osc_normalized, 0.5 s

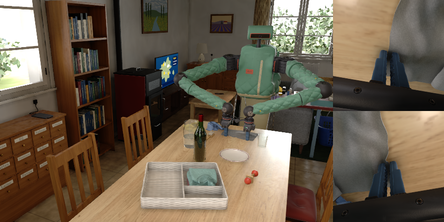R 685 -100 13, -4 1 -100, 100 -5 -4, 7. L 698 62 13, -4 0 -100, -100 6 4, 8. Base. Camera 2655 321 811, -87 -40 -30, -42 91 0

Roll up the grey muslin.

[-0.018, 0.000, 0.002, -0.002, 0.009, -0.006, 0.87, -0.016, 0.005, -0.003, 0.002, 0.007, 0.000, 0.87, 0.000, 0.000, 0.000]
